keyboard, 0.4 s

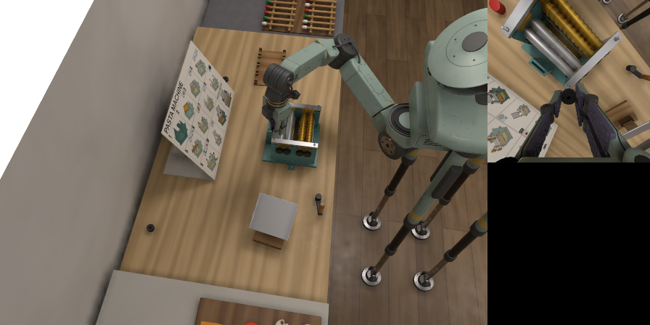R 80 1198 883, 0 100 0, 56 0 -83, 23. Base. Camera 1387, -2 85 53, 100 2 0

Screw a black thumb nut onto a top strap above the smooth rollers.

> d1 f3 w1 x23
